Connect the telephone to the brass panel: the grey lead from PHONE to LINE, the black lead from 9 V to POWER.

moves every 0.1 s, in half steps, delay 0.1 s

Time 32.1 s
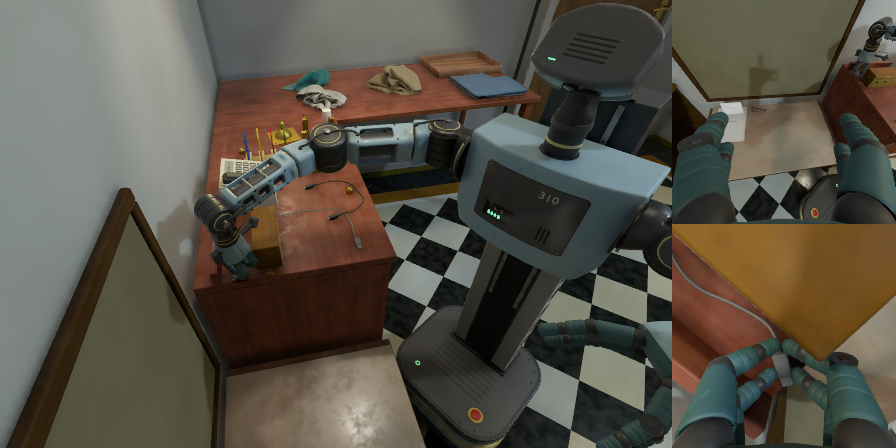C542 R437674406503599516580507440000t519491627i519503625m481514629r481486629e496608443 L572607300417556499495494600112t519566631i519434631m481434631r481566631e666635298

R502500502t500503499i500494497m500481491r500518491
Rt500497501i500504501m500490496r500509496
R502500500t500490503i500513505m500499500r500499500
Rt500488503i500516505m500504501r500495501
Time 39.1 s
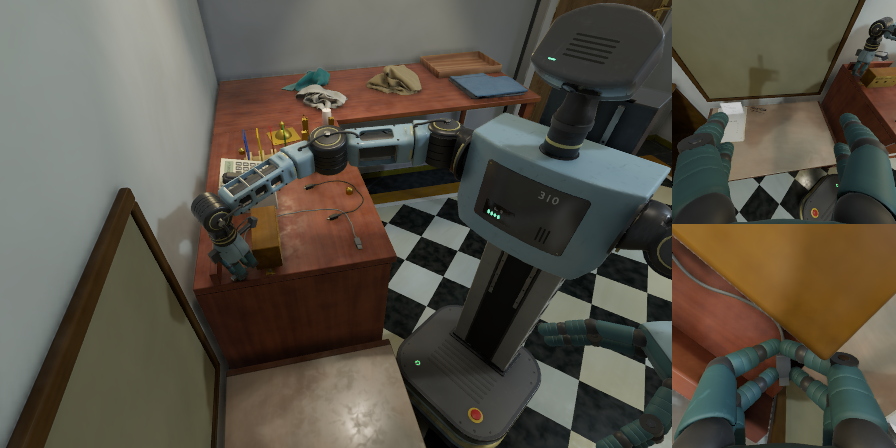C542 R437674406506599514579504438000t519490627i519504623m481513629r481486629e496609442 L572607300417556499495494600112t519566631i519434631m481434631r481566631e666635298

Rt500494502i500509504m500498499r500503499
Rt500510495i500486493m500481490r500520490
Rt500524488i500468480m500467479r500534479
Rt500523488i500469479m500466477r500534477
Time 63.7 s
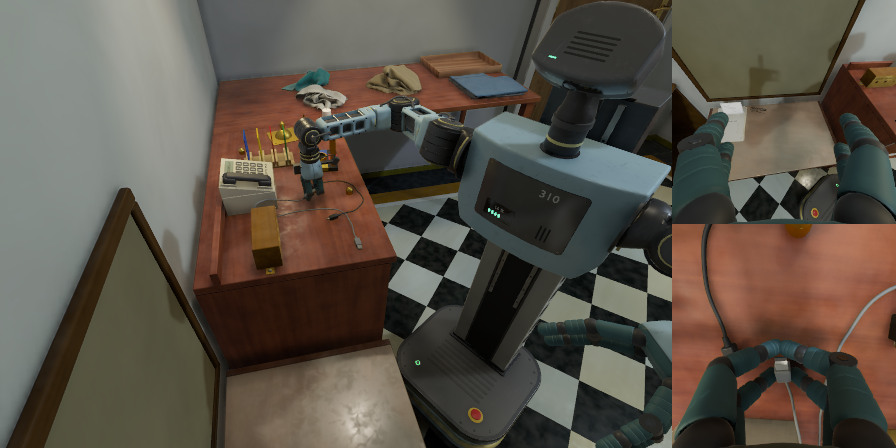C542 R480675485499600500531500405000t519492625i519502623m481512629r481487629e552620511 L572607300417556499495494600112t519566631i519434631m481434631r481566631e666635298

R540502505500490498500t500487505i500517507m500503501r500497501
R528502505i500516506m500504501r500496501
Rt500491502i500514504m500505501r500495501
Rt500494501i500511502m500508501r500493501
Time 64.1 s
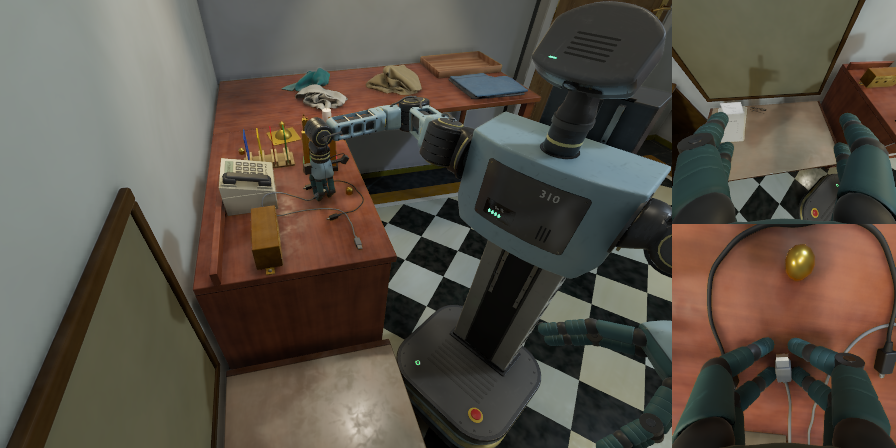C542 R487675486500600500536500407018t519480630i519514628m481515630r481484630e559620512 L572607300417556499495494600112t519566631i519434631m481434631r481566631e666635298

Rt500495501i500508502m500508501r500493501
Rm500506501r500494501
hold
hold
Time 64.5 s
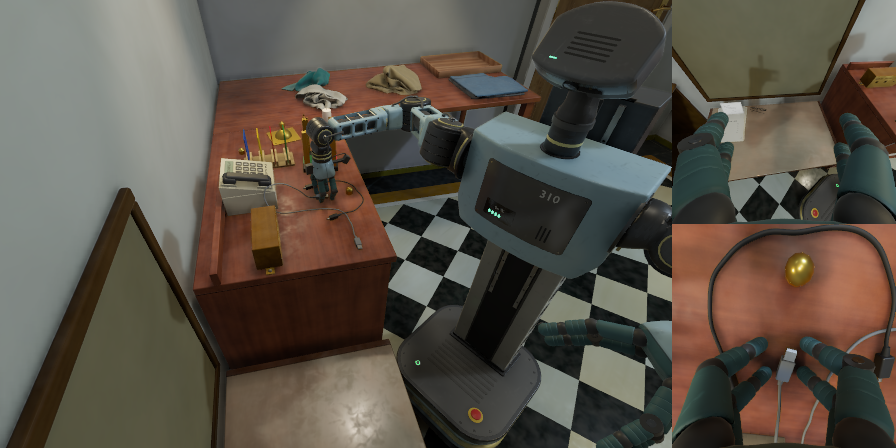C542 R488675486500600500537500407033t519475631i519525631m481523631r481477631e560620512 L572607300417556499495494600112t519566631i519434631m481434631r481566631e666635298

hold
Rt500499500i500499500
Rt500500501m500501500
R502496500
R502488500t500501500
R502474500
R502460500
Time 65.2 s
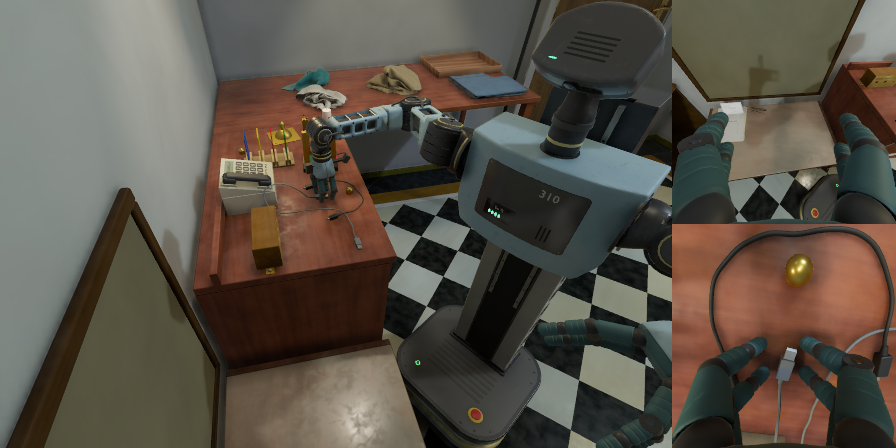C542 R488674486500600500537500407033t519475632i519524631m481524631r481476631e560620512 L572607300417556499495494600112t519566631i519434631m481434631r481566631e666635298

R502454500
R502454500
R500464500
hold
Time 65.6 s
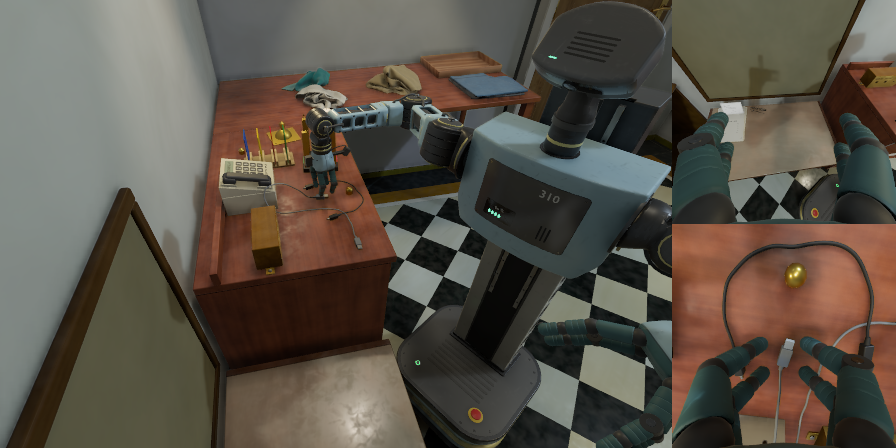C542 R488667486500600500537500407032t519476631i519524631m481524631r481476631e560619512 L572607300417556499495494600112t519566631i519434631m481434631r481566631e666635298

R500490502
R502496502
hold
hold
R500498500500492500500
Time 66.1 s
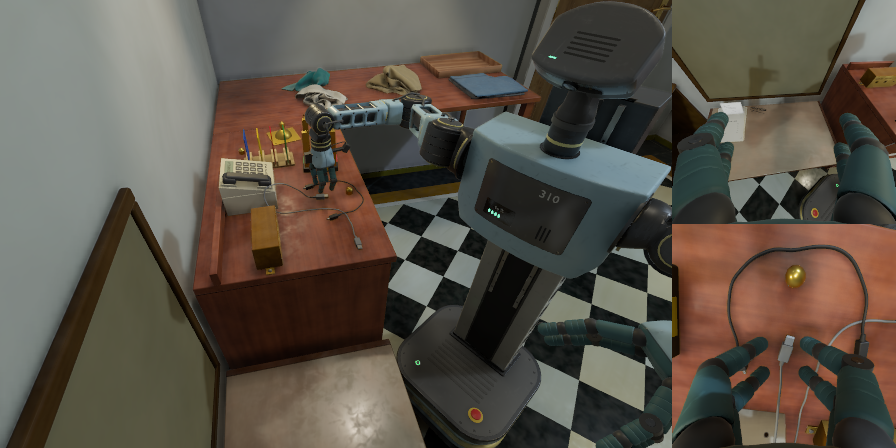C542 R488665487500600500537500407032t519476631i519524631m481524631r481476631e559618512 L572607300417556499495494600112t519566631i519434631m481434631r481566631e666635298

R498498498500480500500
R496496498500462502500
R494494498500444502500
R492494498500426502500e492496500
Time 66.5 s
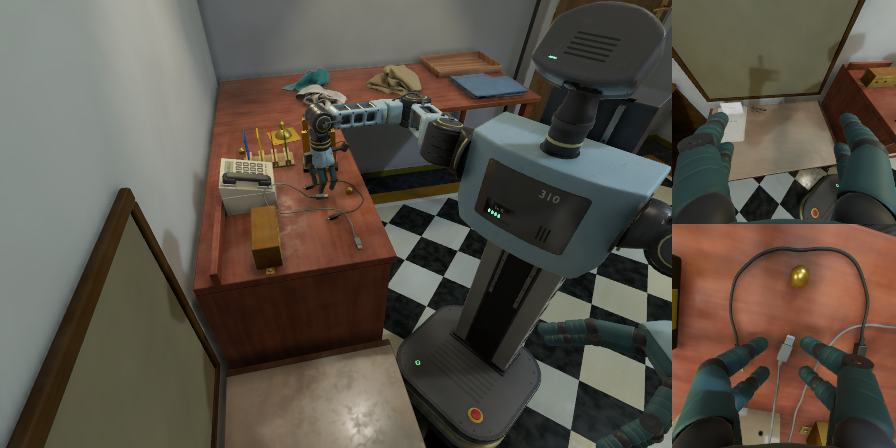C542 R487665486500600500545500411032t519476631i519524631m481524631r481476631e559618512 L572607300417556499495494600112t519566631i519434631m481434631r481566631e666635298

R492492498502416502500e492496500
R492492498502410504500e496498500
R492492498504406504500e494494500
R494492498504406504500e496494500
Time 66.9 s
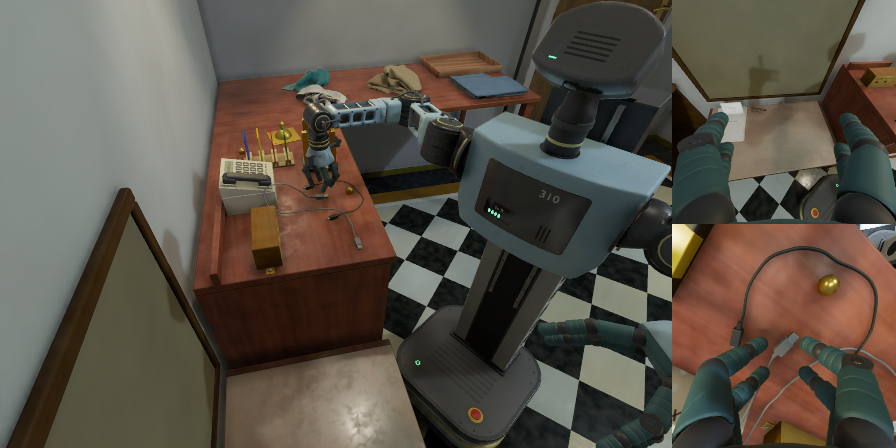C542 R486664486499600500579501438032t519476631i519524631m481524631r481476631e558617512 L572607300417556499495494600112t519566631i519434631m481434631r481566631e666635298

R494492498506406504500e496494500
R496492500506406504500e498492500
R496494500506406504500e500492500
R496494500508406504500
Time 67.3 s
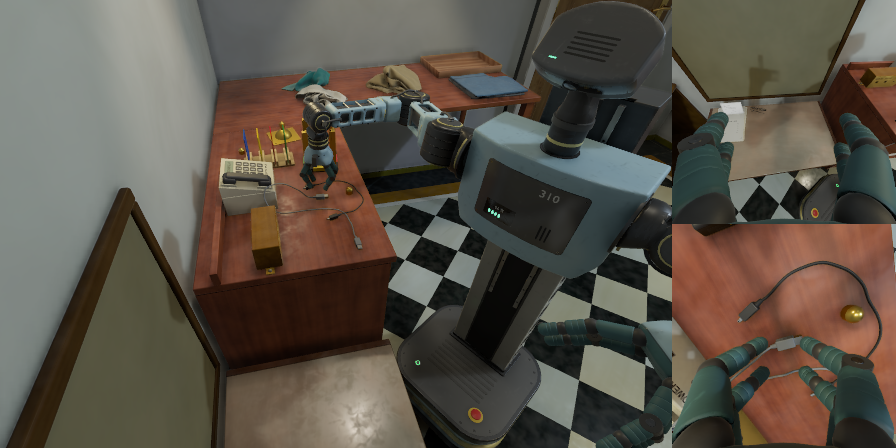C542 R485663486496600502599504486032t519476631i519524631m481524631r481476631e557616513 L572607300417556499495494600112t519566631i519434631m481434631r481566631e666635298

R494492498508406504500
R494492498508406504500e500496500
R494492498510406502500e498498500
R494494498510408502500e498496500
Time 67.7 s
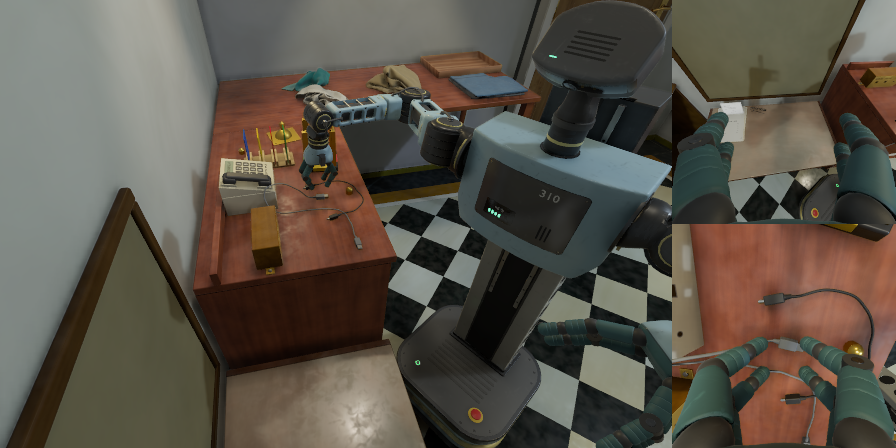C542 R483662485493600503592506538032t519476631i519524631m481524631r481476631e558614513 L572607300417556499495494600112t519566631i519434631m481434631r481566631e666635298

R494494498512408502500
R494494498512406502500e498490500
R494492498512406500500
R492494500512406500500e498496500
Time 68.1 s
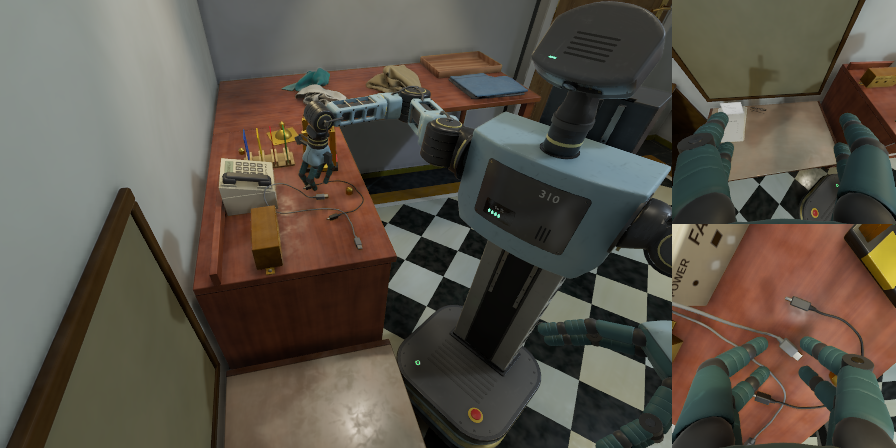C542 R482661485490599505561503579032t519476631i519524631m481524631r481476631e558613513 L572607300417556499495494600112t519566631i519434631m481434631r481566631e666635298

R492496500512410498500e496498500
R492502500510420498500
R492508498508432498500
R496512498506452498500
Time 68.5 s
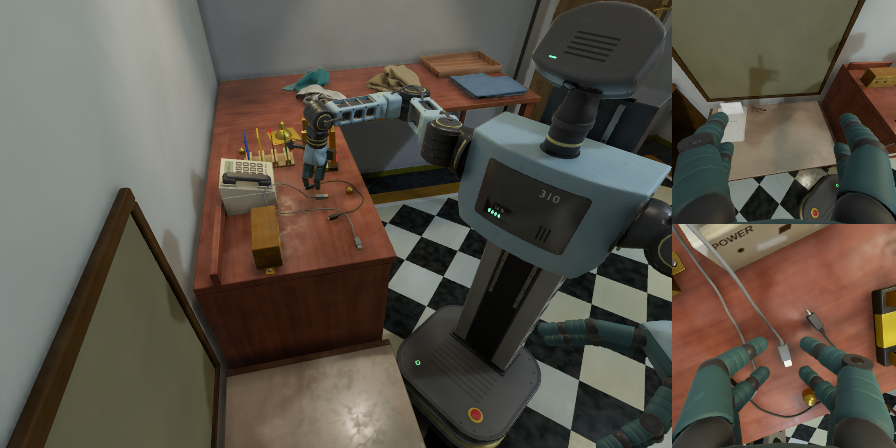C542 R481660485488599506515496599032t519476631i519524631m481524631r481476631e557612513 L572607300417556499495494600112t519566631i519434631m481434631r481566631e666635298

R498510498504470498500
R500506500
hold
hold
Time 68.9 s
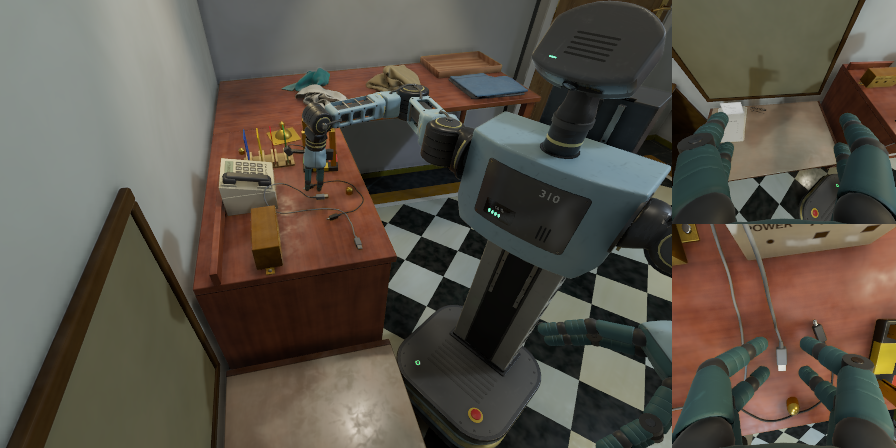C542 R480662485487599506493493600032t519476631i519524631m481524631r481476631e556611513 L572607300417556499495494600112t519566631i519434631m481434631r481566631e666635298

R502500500
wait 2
R500512500496500494500
R496528500494500488500t500501500i500499500m500499500r500501500
R494552500491500482500t500505499i500493499m500493499r500507499e468508495
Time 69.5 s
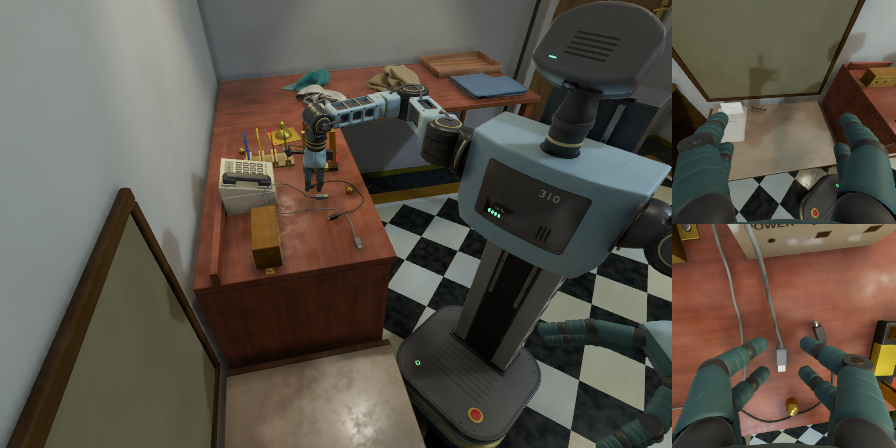C542 R480663485488599505492494599032t519476631i519524631m481524631r481476631e556611513 L572607300417556499495494600112t519566631i519434631m481434631r481566631e666635298

R492566500491500480500t500505500i500496500m500496500r500504500
R496560500t500505500i500496500m500496500r500505500
R498544500496500492500t500504500i500496500m500496500r500504500
Rt500505500i500496500r500504500
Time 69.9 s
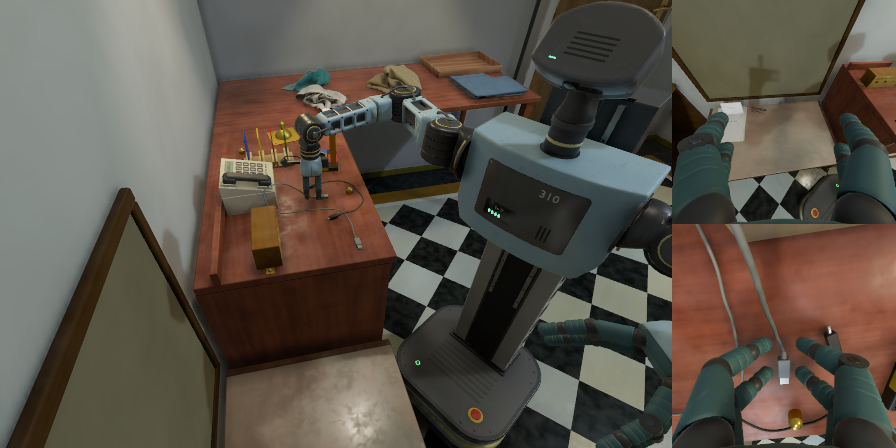C542 R479672484498600500492499600023t519481631i519520631m481520631r481480631e551612512 L572607300417556499495494600112t519566631i519434631m481434631r481566631e666635298

Rt500505500i500496500m500496500r500504500
Rt500504500i500496500m500496500r500504500
R502500500t500505500i500496500r500504500
Rt500505500i500496500m500496500r500504500
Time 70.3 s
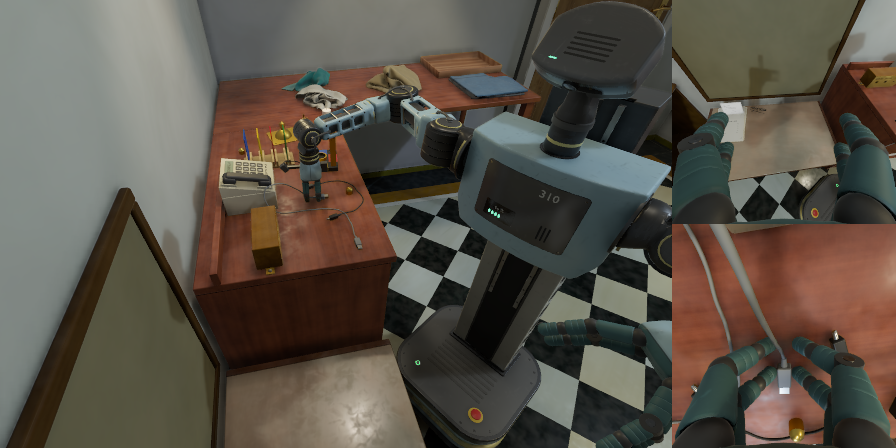C542 R479675484500600500492500600013t519486631i519516631m481516631r481484631e550612512 L572607300417556499495494600112t519566631i519434631m481434631r481566631e666635298

Rt500505500i500496500m500501500r500499500
Rt500505500i500496500
Rt500505500i500496500m500501500
Rt500505500i500496500
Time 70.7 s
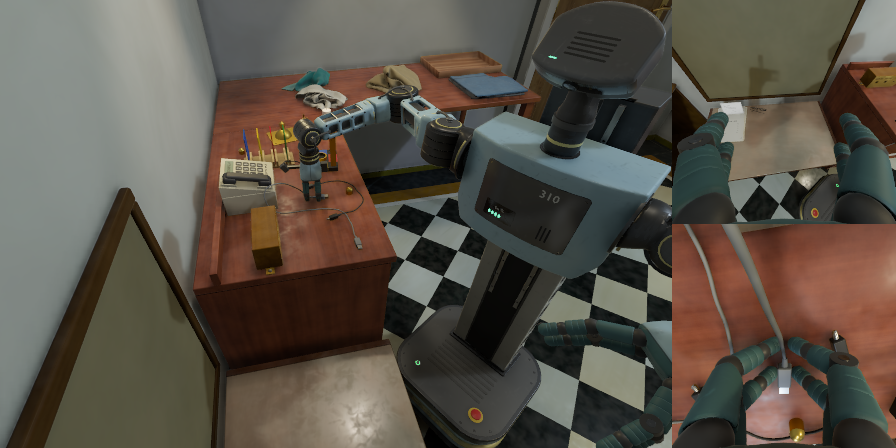C542 R479675484500600500492500600003t519492631i519511631m481516631r481485631e550612512 L572607300417556499495494600112t519566631i519434631m481434631r481566631e666635298

Rt500505500i500496500
Rt500505500i500498500
Rt500508496i500488495m500488496r500512496
Rt500519489i500472484m500471486r500528486
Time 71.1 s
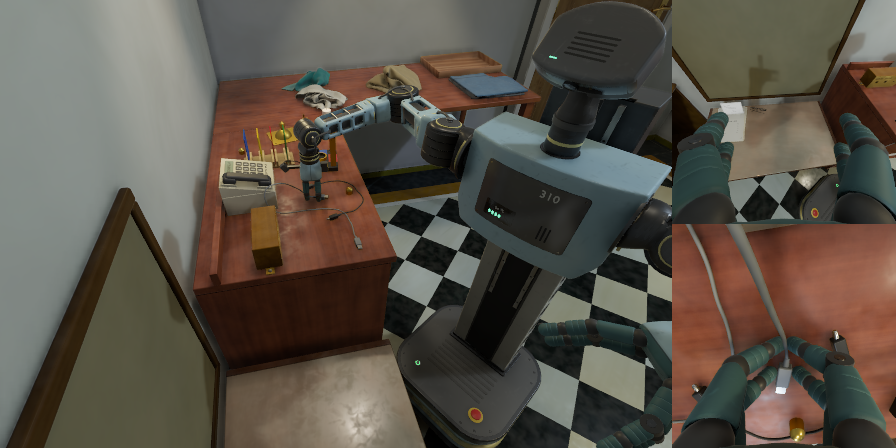C542 R479675484500600500492500600000t519495632i519510632m481517631r481484631e550612512 L572607300417556499495494600112t519566631i519434631m481434631r481566631e666635298

Rt500527480i500460469m500460473r500540473
Rt500527480i500460467m500460471r500540471
hold
Ri500460468
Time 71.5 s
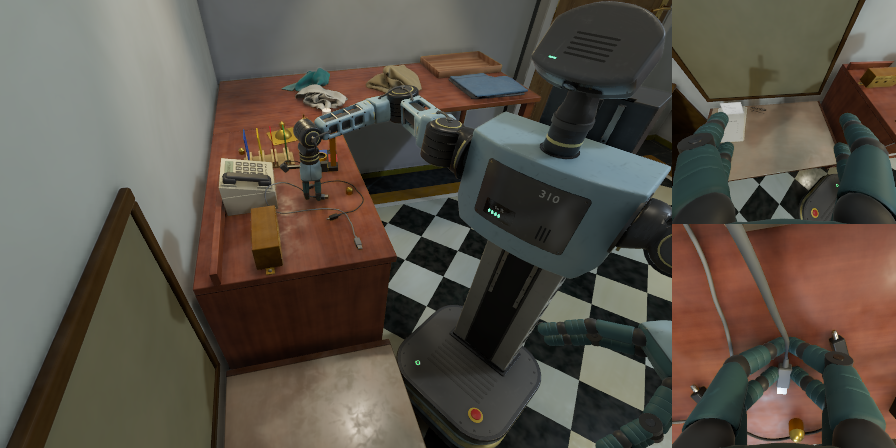C542 R479675484500600500492500600000t518498630i519508631m481513630r481488630e550612512 L572607300417556499495494600112t519566631i519434631m481434631r481566631e666635298

R502494500
R504488500500504502500
R506470498502510504500
R508450496502520506500
R510424492504534512500e520504503
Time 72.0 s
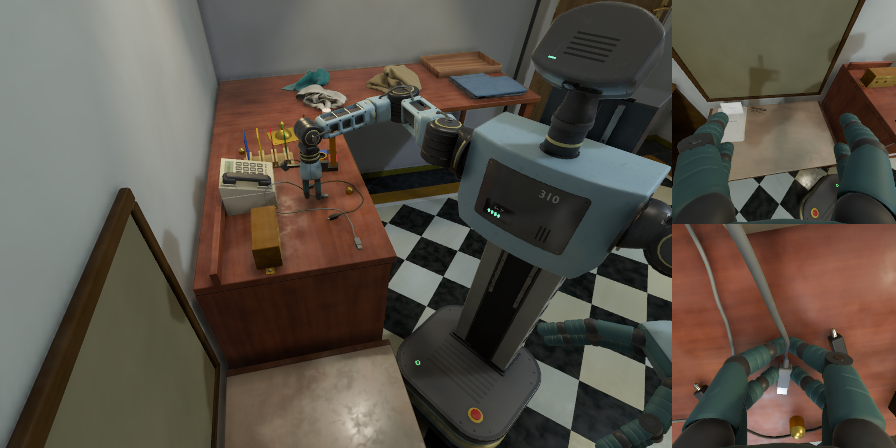C542 R479673484499600500494500600000t518498630i519508631m481513630r481488630e551612512 L572607300417556499495494600112t519566631i519434631m481434631r481566631e666635298

R514406490504546516500
R514396490503560522500
R516394490503572528500
R514398492501580532500e528506503
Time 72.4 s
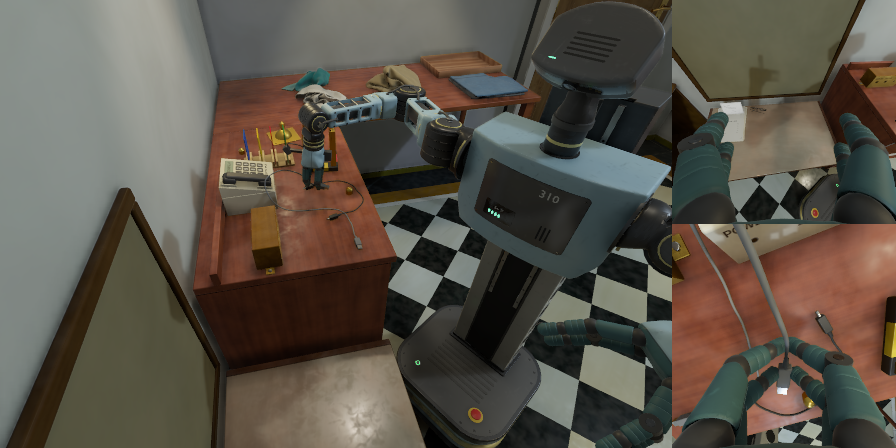C542 R480660483491600503516498599000t518498630i519508631m481513630r481488630e555612513 L572607300417556499495494600112t519566631i519434631m481434631r481566631e666635298

R514402492497586532500e522510503
R514412492491588532500e514510500
R512420494487588532500e504508498
R510428494483590530500e508494502
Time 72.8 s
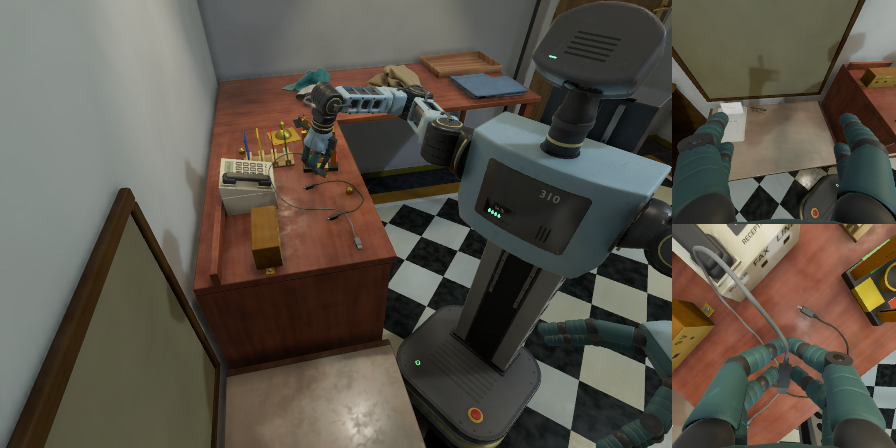C542 R482644482476597510558506581000t518498630i519508631m481513630r481488630e559613513 L572607300417556499495494600112t519566631i519434631m481434631r481566631e666635298

R508436494479588527500e506484502
R508442494475588525500
R508448496473588523500e506472502
R508454496471588521500e504474502
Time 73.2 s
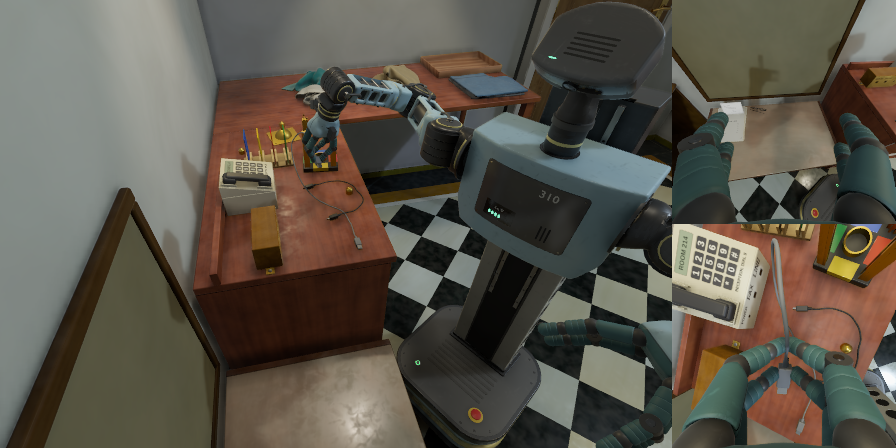C542 R483633481467593514587525543000t518498630i519508631m481513630r481488630e560611513 L572607300417556499495494600112t519566631i519434631m481434631r481566631e666635298

R506460496469588521500e498482500
R506466496467588519500e498484502
R504470498465588519500e502476498
R504474498465588517500e504474500
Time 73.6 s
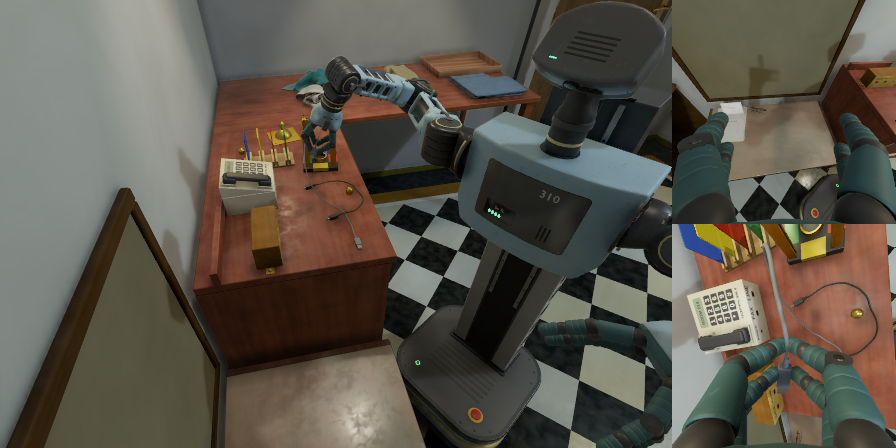C542 R484626480463592515592538492000t518498630i519508631m481513630r481488630e560608513 L572607300417556499495494600112t519566631i519434631m481434631r481566631e666635298

R504478498465588517500e500482500
R504482498465588517500e498490500
R502486500465586517500e494500500
R502490500466582515500
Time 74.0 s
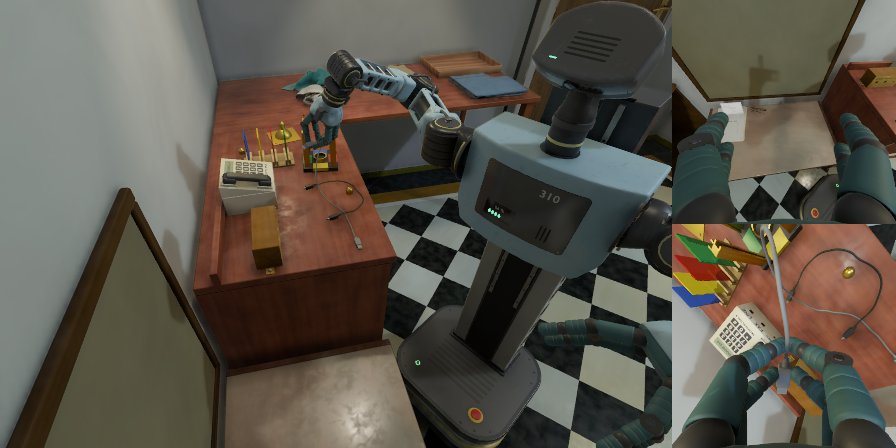C542 R485622480462591516572540443000t518498630i519508631m481513630r481488630e560605513 L572607300417556499495494600112t519566631i519434631m481434631r481566631e666635298

R502492500468574513500
R502494500474560509500
R502496500482544507500
R502498502490526506500
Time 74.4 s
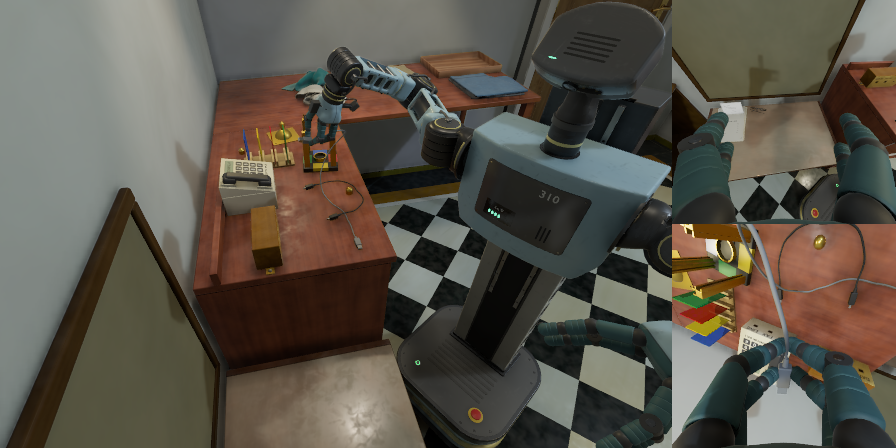C542 R485621480462591516538531413000t518498630i519508631m481513630r481488630e559605513 L572607300417556499495494600112t519566631i519434631m481434631r481566631e666635298

hold
hold
hold
hold
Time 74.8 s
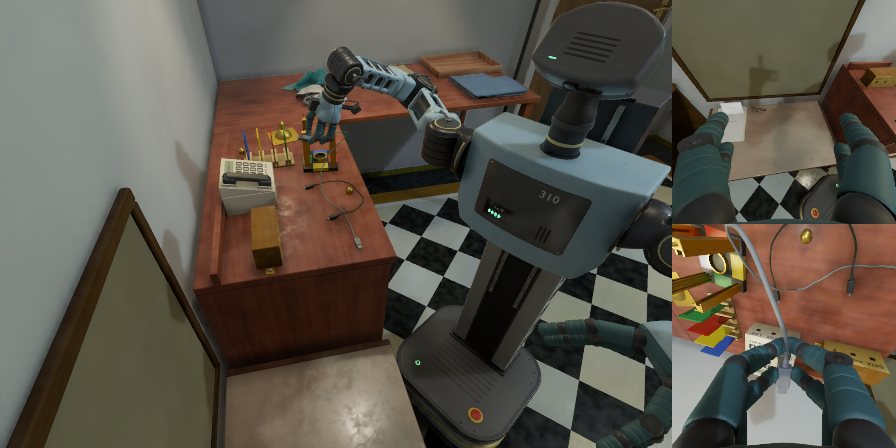C542 R485621480462591516527527408000t518498630i519508631m481513630r481488630e560605513 L572607300417556499495494600112t519566631i519434631m481434631r481566631e666635298

R498504502
R492512506502500502500
R480528515504502508500
R465544523508502514500
R451564533509502520500
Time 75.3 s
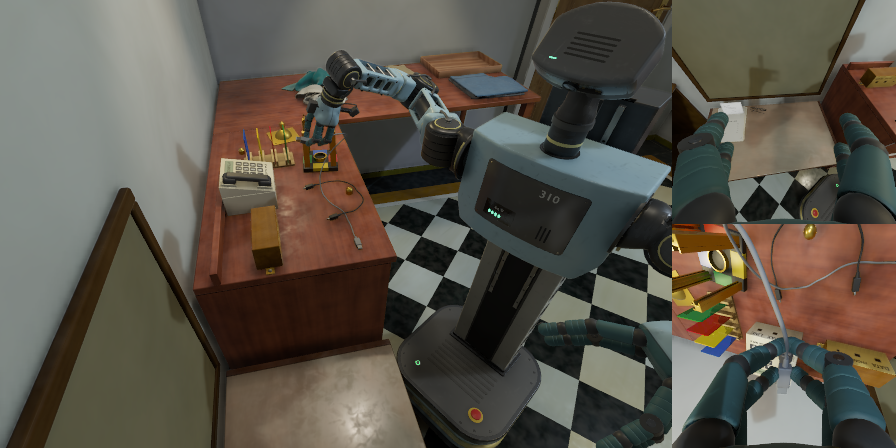C542 R483623481460590517526529408000t518498630i519508631m481513630r481488630e560605513 L572607300417556499495494600112t519566631i519434631m481434631r481566631e666635298

R439580542511502522500e520512501
R431592550509502518500e508514502
R430598556506502508500
R434600560498502490500
